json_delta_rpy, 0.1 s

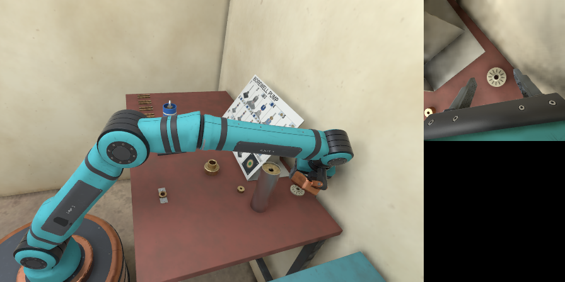R 971 104 71, 9 40 -91, 98 -22 0, 75. Camera 559 -475 624, 9 81 -58, 99 -4 11

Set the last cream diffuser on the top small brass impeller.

{}
